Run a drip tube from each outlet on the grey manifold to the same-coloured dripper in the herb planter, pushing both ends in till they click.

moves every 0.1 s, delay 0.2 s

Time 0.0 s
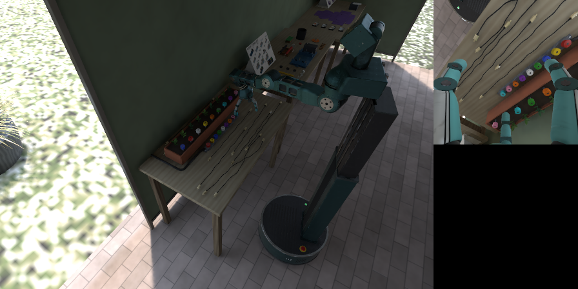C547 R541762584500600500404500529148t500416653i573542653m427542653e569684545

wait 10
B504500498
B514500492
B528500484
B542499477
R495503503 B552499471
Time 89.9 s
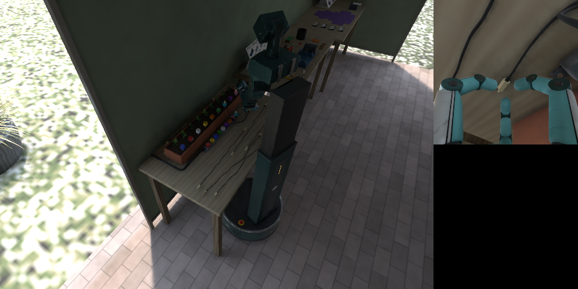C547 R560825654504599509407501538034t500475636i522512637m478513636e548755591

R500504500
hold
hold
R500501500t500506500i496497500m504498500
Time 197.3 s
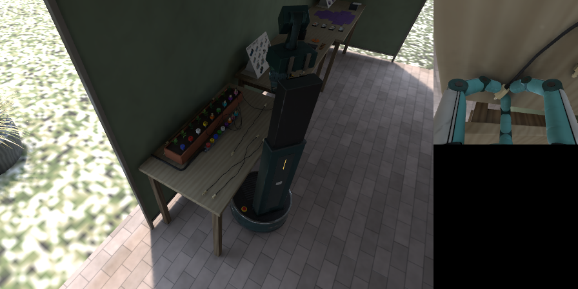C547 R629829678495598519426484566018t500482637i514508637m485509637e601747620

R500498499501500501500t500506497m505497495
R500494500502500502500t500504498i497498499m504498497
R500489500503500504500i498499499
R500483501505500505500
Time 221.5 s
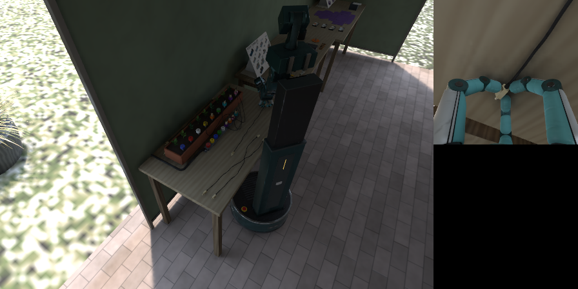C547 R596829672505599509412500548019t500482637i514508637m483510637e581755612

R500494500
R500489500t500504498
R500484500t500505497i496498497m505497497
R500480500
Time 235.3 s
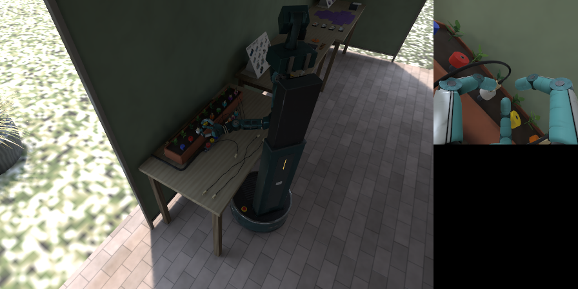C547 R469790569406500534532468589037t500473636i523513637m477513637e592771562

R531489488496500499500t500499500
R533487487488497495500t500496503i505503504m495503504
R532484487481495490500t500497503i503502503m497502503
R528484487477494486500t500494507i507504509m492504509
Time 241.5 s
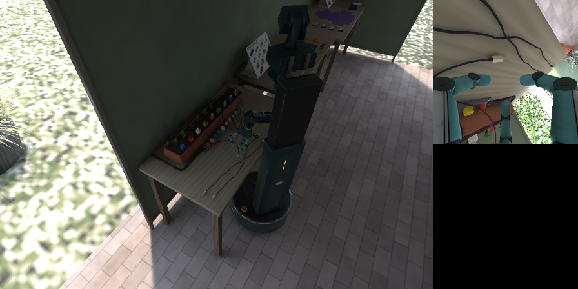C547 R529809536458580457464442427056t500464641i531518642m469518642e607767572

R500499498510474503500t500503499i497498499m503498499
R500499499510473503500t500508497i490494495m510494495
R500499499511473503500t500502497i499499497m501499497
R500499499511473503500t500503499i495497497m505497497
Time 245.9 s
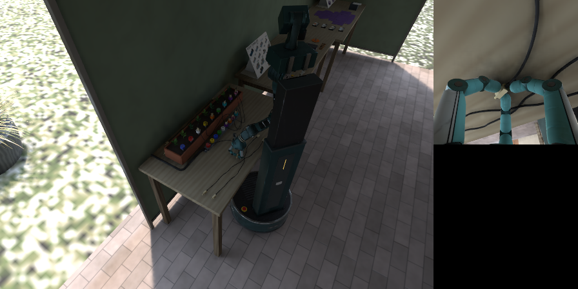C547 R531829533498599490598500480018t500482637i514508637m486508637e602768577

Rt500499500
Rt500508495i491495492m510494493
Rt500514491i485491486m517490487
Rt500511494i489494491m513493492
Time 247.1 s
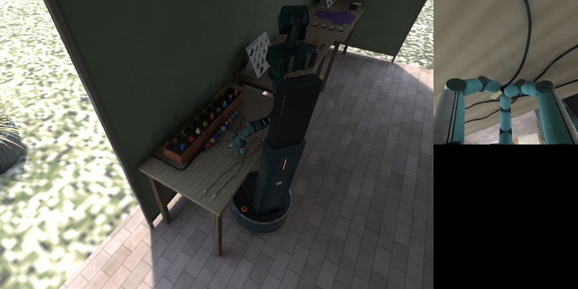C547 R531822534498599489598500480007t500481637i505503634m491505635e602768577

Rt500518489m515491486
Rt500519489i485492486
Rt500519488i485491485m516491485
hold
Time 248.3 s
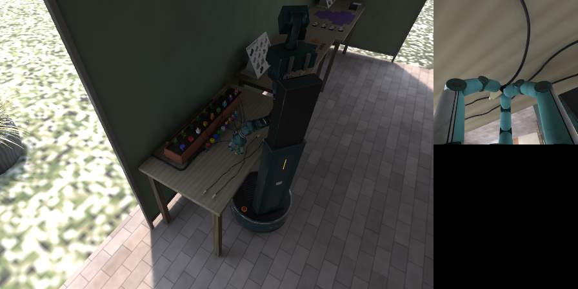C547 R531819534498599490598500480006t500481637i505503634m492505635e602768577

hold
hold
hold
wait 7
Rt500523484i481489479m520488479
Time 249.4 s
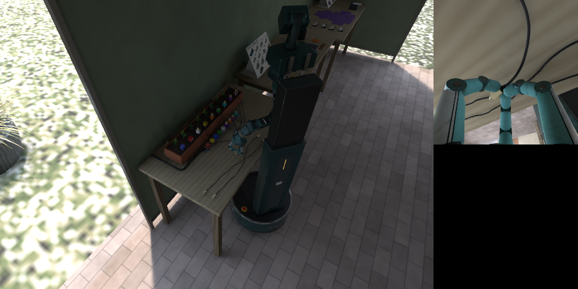C547 R531819534498599490598500480006t500481637i505503634m492505635e602768577

hold
hold
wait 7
R497486505504498502500
R494473511509496503500
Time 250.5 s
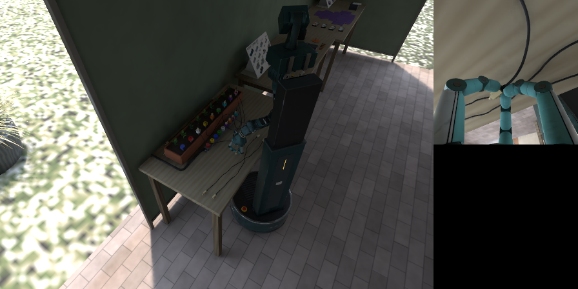C547 R531819534498599490598500480006t500481637i504503635m492505635e602768577

R492467521516492505500
R491468530521490507500t500525482i479488476m522487476
R491470536524489508500t500526481i478487474m523487475
R491473538525490508500m523487474
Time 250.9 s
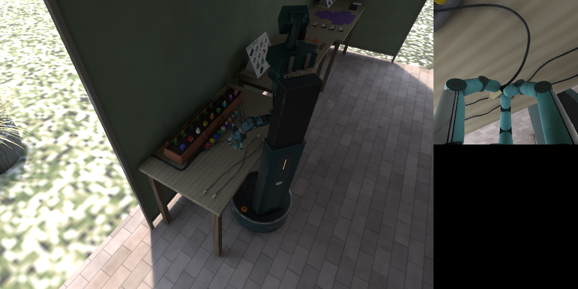C547 R529809540492600506599508489006t500481637i504503635m492505635e600768576

R491475538526490508500t500527480i478487473
R491477537527491507500
R491480536527491507500
R490483535526491507500
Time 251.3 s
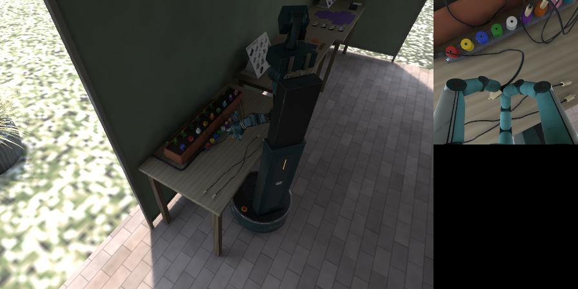C547 R525797557478590538598520509006t500481637i504502635m492505635e601768578

R489489535526492508500
R488498535526492509500
R489514538526491508500
R490528539526491506500
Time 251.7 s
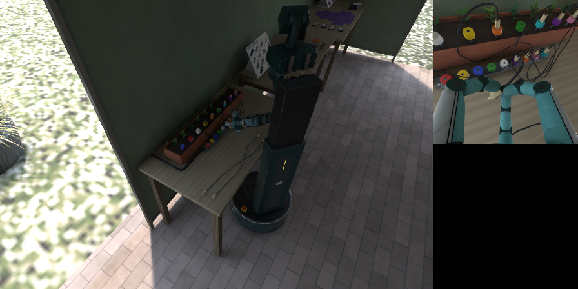C547 R520790573464567565593523529006t500481637i504502635m492505635e606766582

R491532535527492503500
R492528529527492500500
R491520522527492498500
R489512516526492497500
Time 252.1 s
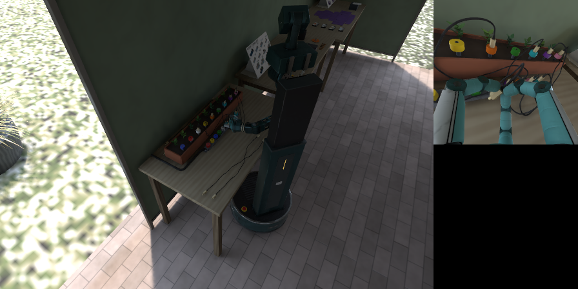C547 R515800589452535580587513547006t500481637i504502635m492505635e615763579

R485506511525493496500
R484505509522494495500
R485506509516495495500
R489507509510497496500
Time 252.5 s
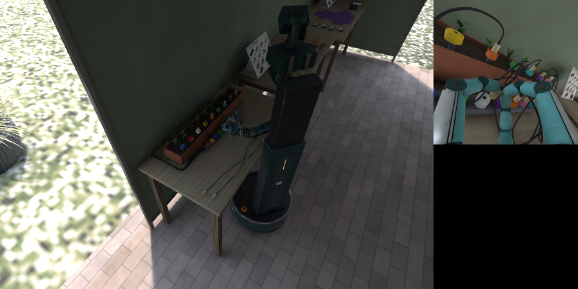C547 R510804595444507583582489556006t500481637i504502635m492505635e614765569

R494505506
R498501502501500499500
R500500500
hold
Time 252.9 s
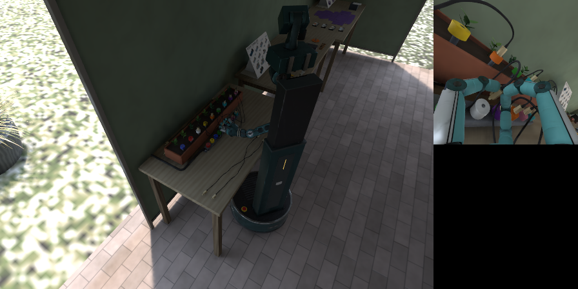C547 R506806598442500581579478557006t500481637i504502635m492505635e610767564

hold
hold
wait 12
R501506500501500500500
R502511499502500499500
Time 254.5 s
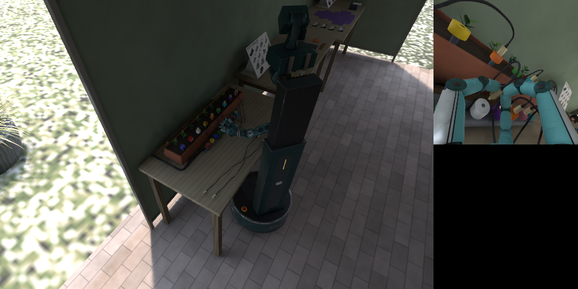C547 R506806598442500581579478557006t500481637i504502635m492505635e610767564

R501511499
R500508499
R499507500
R500506500
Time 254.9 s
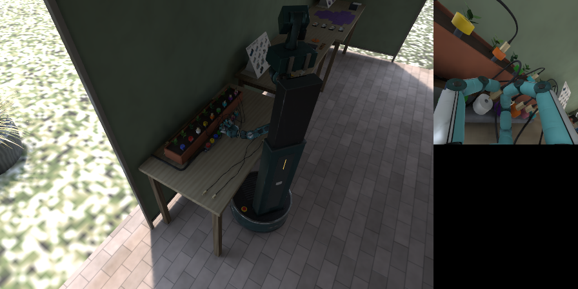C547 R507809598442499581579476556006t500481637i504502635m492505635e608767564

R500507500
R501510500
R500513500
R500514501
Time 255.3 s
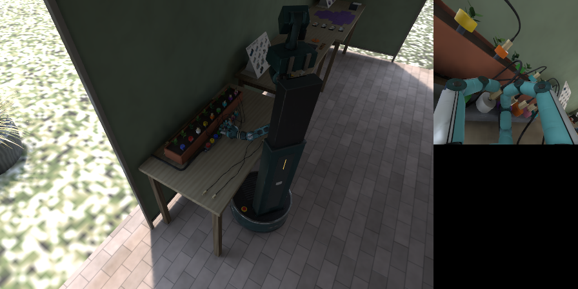C547 R507811598442498581579476556006t500481637i504502635m492505635e607768564

R500514501
R501514501
hold
R501510500
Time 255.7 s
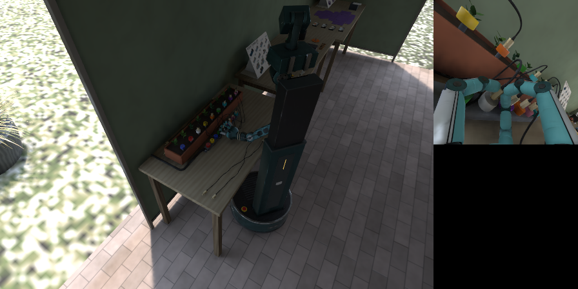C547 R507813598442498581579477556006t500481637i504503635m492505636e605768564

Ri477487472m524486473
hold
hold
R501506500
R501502500t500521486i481489480m519489480
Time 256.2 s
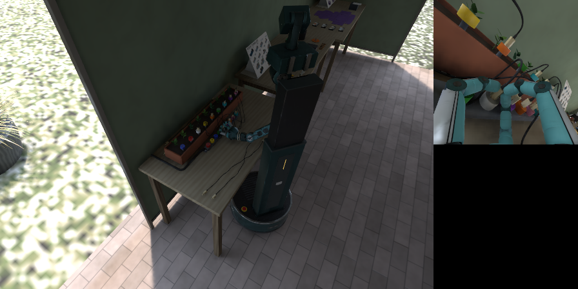C547 R506813598442498581579477556006t500481637i504503636m492505636e604768564

R501501500t500508496i493496494m508496494
Rt500499500i501500500m499500500
Rt500499500
R501501500t500499499i502501500m498501500
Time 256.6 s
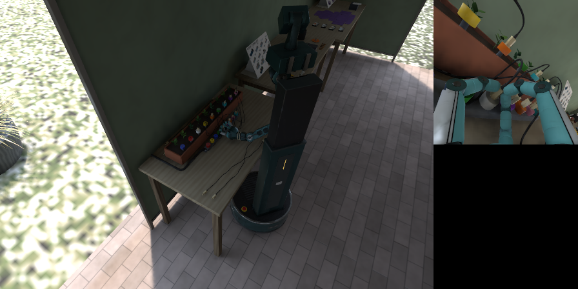C547 R506813598442499581579476557006t500480638i504503636m492505636e606768564

Rt500498499i502501500m498501500
Rt500497499i503502500m497502500
hold
Rt500498500
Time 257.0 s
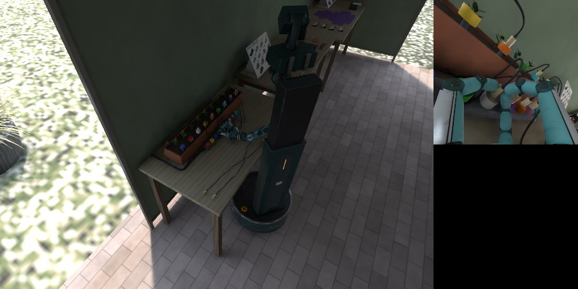C547 R507813598442499581579476557012t500477637i507504636m490506636e606768564

Rt500498500
Rt500498500i503502500m497502500
R501499498t500496499i510506500m493504500
R502498497
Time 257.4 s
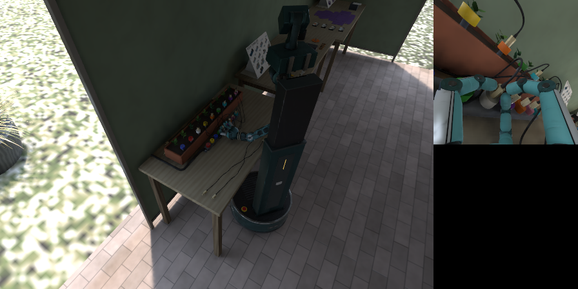C547 R507813598442499581579476556017t500475637i509505636m488507636e606768564

Rt500499499
R501499499t500503500
Rt500505500
Rt500506500
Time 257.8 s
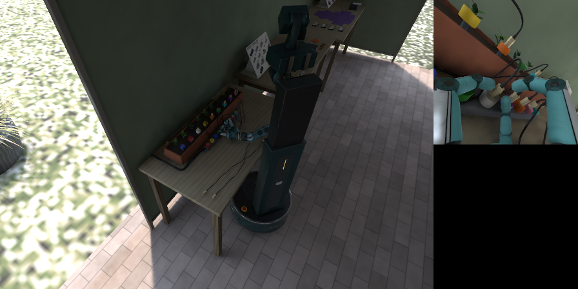C547 R507813597442499581579476556031t500472636i518510636m481511637e606768565

R500500500t500502500i502501500m498501500
R502497496
R506495492t500497500i503502500m497502500
R509492488t500496500i504502500m496502500
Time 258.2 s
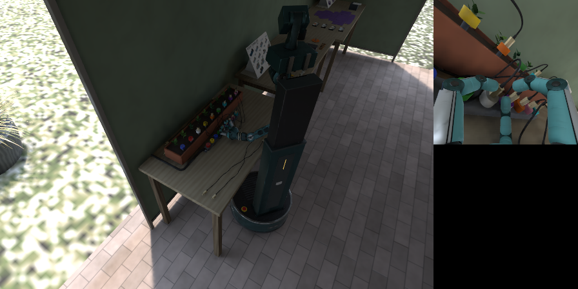C547 R507813597442499581579476556029t500477636i519511636m480511637e607768565

R511490485t500498500i502501500m498501500
R513488483t500494500i505503500m495503500
R513488482t500498500i502501500m498501500
R512489482t500494502i506504502m494503502
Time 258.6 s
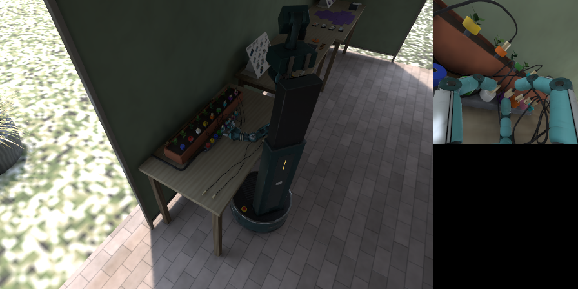C547 R511809591442499581579476557036t500473636i523513636m477513637e609767570

R510489483500501501500t500493506i507504506m493504506
R508487477497503503500m494503505
R507486471492507504500
R503488467487512506500
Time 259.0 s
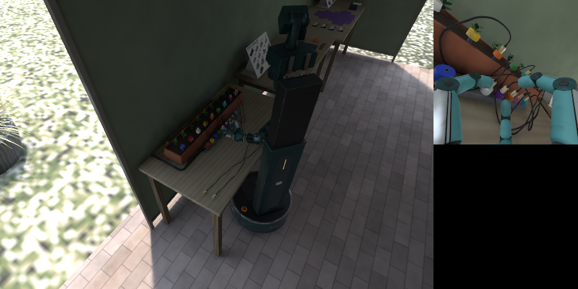C547 R516804584442499582579477556052t500466640i529517640m470517640e608765581

R499492468483516509500
R495495470481518510500
R493497473481518510500
R491499477481518510500
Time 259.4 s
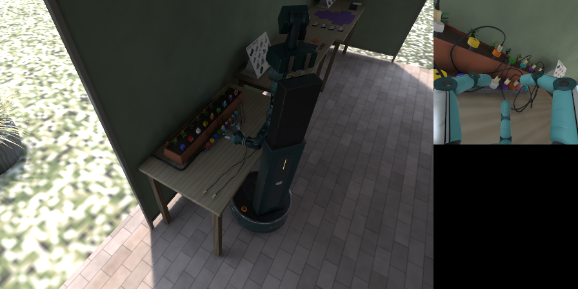C547 R518800571457512589590496544056t500464642i531518642m469518642e595769579

R490500479480518510500
R490501480480518510500
R489502481480518510500
R489502482481518510500
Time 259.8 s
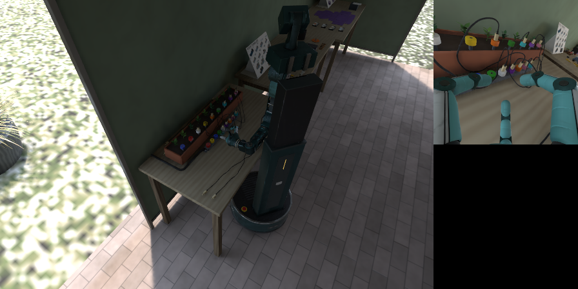C547 R514800561478533592597519517056t500464642i531518642m469518642e585771564

R488503482481518510500
R488503483481518510500
R488503484480517510500
R488504484480517510500
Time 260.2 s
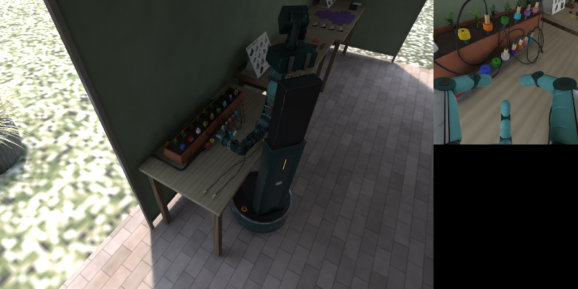C547 R510802553494556583593533484056t500464642i531518642m469518642e575770552

R488505485481517510500
R488505485481518510500
R488505485480518510500t500501499
R487505485480517510500t500503499i496498499m504498499
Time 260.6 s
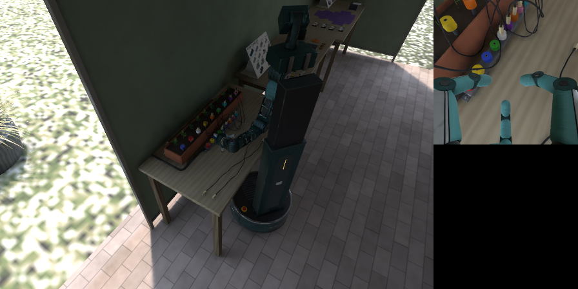C547 R505805546503576564580537452056t500464642i531518642m469518642e566768546

R487506485481517510500t500501498i498499497m502499497
R487506484481518510500t500504496i498499499m502499499
R487507484480518509500t500508497i490494496m509495496
R486507484480517510500t500499500i500500497m500500497
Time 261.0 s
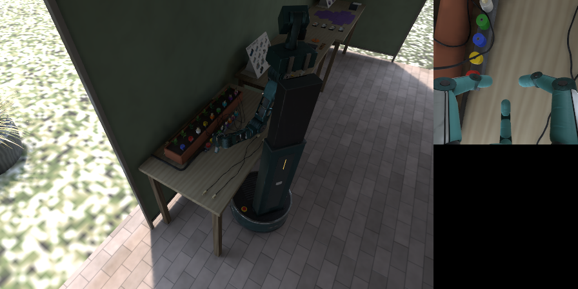C547 R500808539504592539558530424051t500466641i529517640m471517640e560765544

R485508484481517510500t500501498i499499496m501499496
R485508484482516509500i500500498m501500498
R486508484484515508500t500503498i496497499m504497499
R487508485488511506500
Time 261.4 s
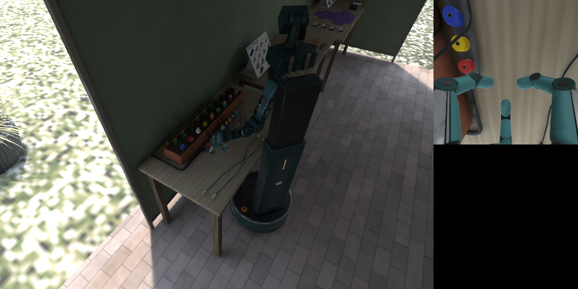C547 R494811531497599512533512407045t500469638i526515637m474515637e556764544

R489507487493506504500t500502500
R493504492t500504499i497498499m503498499
Rt500508497i492495496m508495496
Rt500502500i500500501m500500501
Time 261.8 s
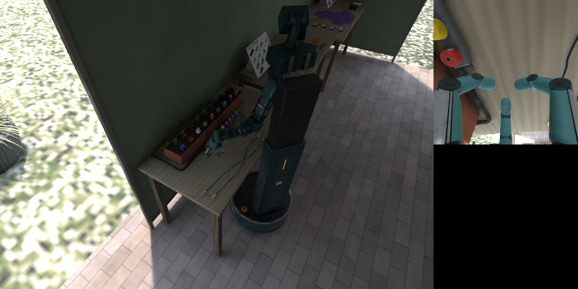C547 R488814525490599498520500402037t500471637i522513636m478513636e554763544

Rt500502499i497499499m502499499
Rt500498501i504502502m496502502
Rt500499501 B492500505
B479500513
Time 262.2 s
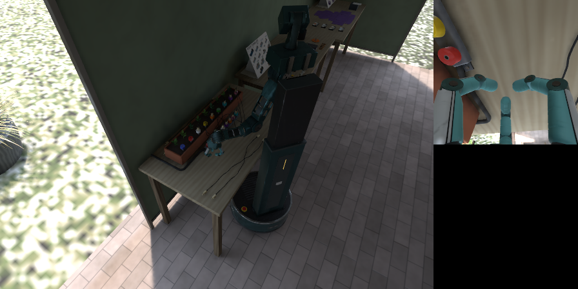C547 R488814525490599498520500402029t500476635i519511635m481511635e553763543

B464499523
B452499530
R502499494 B444498535
B439498538
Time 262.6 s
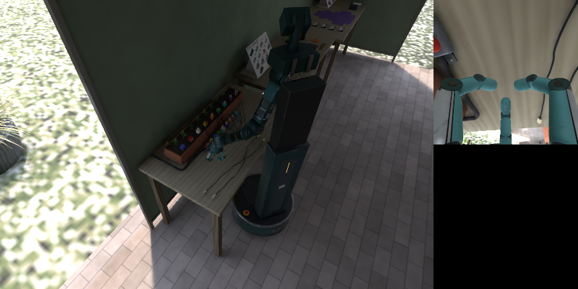C547 R492814511490599497525499403033t500475636i521512636m479512636e556763535

B439498538
B443498534
B452499530
B463499523
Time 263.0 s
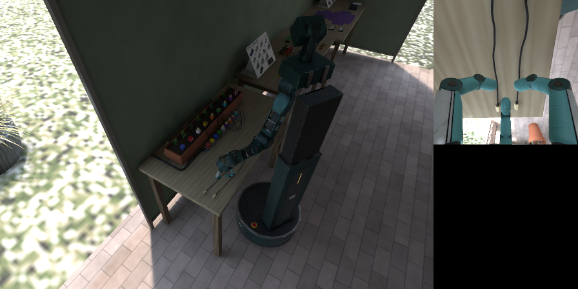C547 R505814476490599497535500406033t500475636i521512636m479512636e566763508

B477499514
B492500507
R498501504 B500500510
B502500524
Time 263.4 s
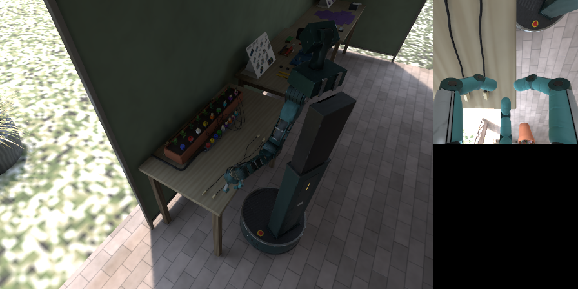C547 R515814458490599497540501409033t500475636i521512636m479512636e574763491

B500500541
B500500555
R502499496 B499500565
B500500572
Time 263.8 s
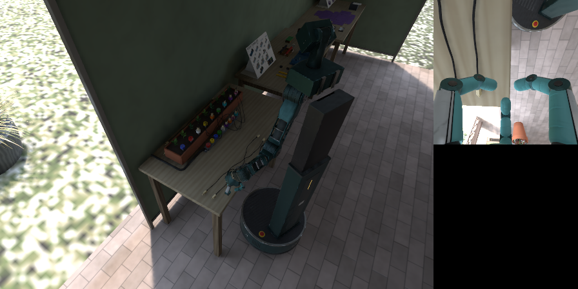C547 R517814452491599495548500412033t500475636i521512636m479512636e574763489

B500500574
B500500574
B500500570
B500500562
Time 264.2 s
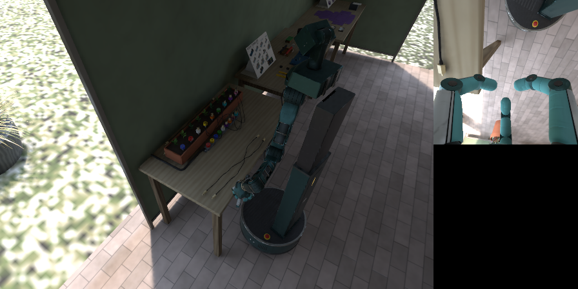C547 R530814433492599493565500424033t500475636i521512636m479512636e577763482

B500500551
B500500537
B500500522
R499500501 B502500507
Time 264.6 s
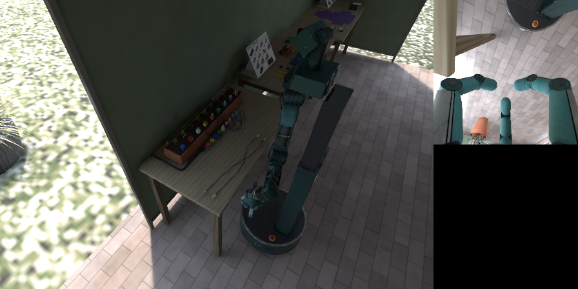C547 R542814420493599492577500436033t500475636i521512636m479512636e581763476

R499500501 B510500500
B522500498
B536500499
B548500500
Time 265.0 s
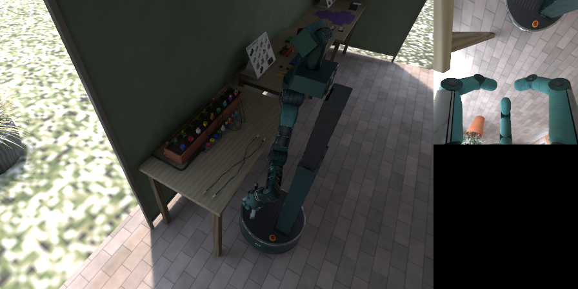C547 R542814420493599492578501438033t500475636i521512636m479512636e580763476

B557500500
B562500500
B564500500
B564500500
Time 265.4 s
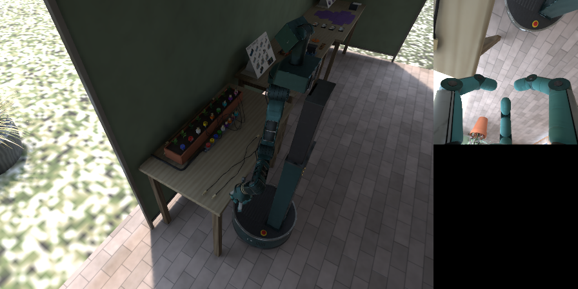C547 R524814431493599492578500438033t500475636i521512636m479512636e565763486

B561500501
R500500500 B554500500
B544500500
B532500500
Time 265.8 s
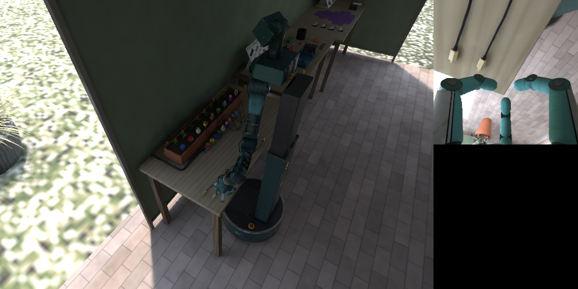C547 R502814445493599492578500438033t500475636i521512636m479512636e542763500

B519500500
hold
hold
hold
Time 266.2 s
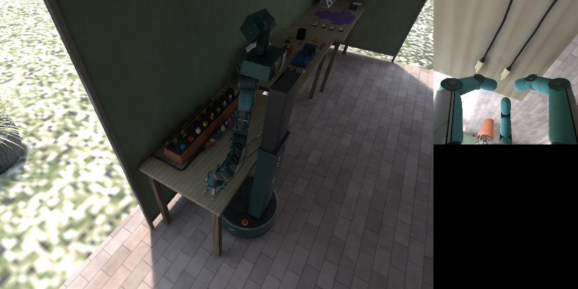C547 R491814452494599492578500438033t500475636i521512636m479512636e530763508

hold
hold
R498498500
R498497498500499500500
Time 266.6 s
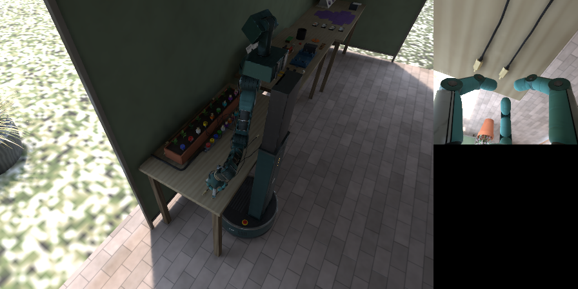C547 R492814451493599492578500438033t500475636i521512636m479512636e530763508

R499499498
R500503499
hold
hold
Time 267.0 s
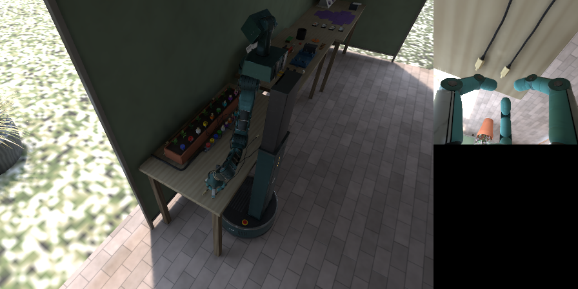C547 R491814451493599492579500439033t500475636i521512636m479512636e530763507

hold
R500509501502500498500
R501517502505500496500
R502521502506500495500
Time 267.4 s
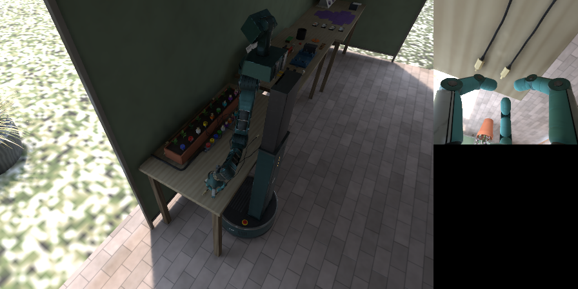C547 R491814451493599492579500439033t500475636i521512636m479512636e530763507

R501520501505500496500
R500520501503500498500
R500519501501500499500
R501514500
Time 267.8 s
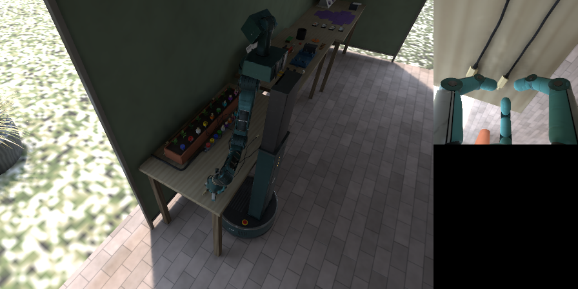C547 R492823452500600500579500439033t500475636i521512636m479512636e528761504

R501508500
R502504499
R503502497
R505500495
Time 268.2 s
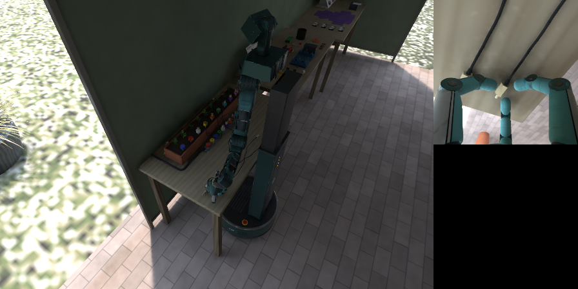C547 R492828452500600500579500439033t500475636i521512636m479512636e527760503

R507499494
R508500495
R507500495
R505500496
